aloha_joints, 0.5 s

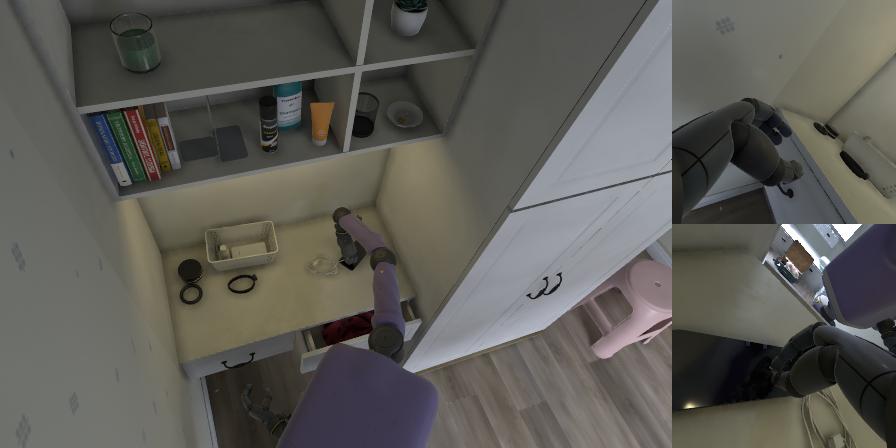R joints 83 71 -99 43 113 -103 -166, 354 -652 25, 5 -4 -100, -72 70 -6, 0, tips 17 33 105, 26 48 107, 7 48 107. L joints 19 21 -71 121 -53 -61 151, 400 -27 62, 54 -82 -21, -84 -55 0, 36, tips 17 -15 106, 26 -66 107, 7 -66 107. Torso joints 286. Camera 118 291 1688, 18 -53 -83, -89 -44 9
[0.331, 0.371, -1.238, 2.114, -0.929, -1.062, 2.638, 0.43, 0.017, -0.015, 0.106, 0.026, -0.066, 0.107, 0.007, -0.066, 0.107, 1.456, 1.235, -1.736, 0.753, 1.970, -1.793, -2.899, 0.00, 0.017, 0.033, 0.105, 0.026, 0.048, 0.107, 0.007, 0.048, 0.107, 0.286]

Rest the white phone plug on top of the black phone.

[0.331, 0.372, -1.238, 2.115, -0.929, -1.062, 2.639, 0.43, 0.017, -0.015, 0.105, 0.026, -0.066, 0.107, 0.007, -0.066, 0.106, 1.457, 1.239, -1.736, 0.761, 1.969, -1.791, -2.895, 0.31, 0.017, 0.019, 0.106, 0.026, 0.061, 0.106, 0.007, 0.061, 0.106, 0.286]
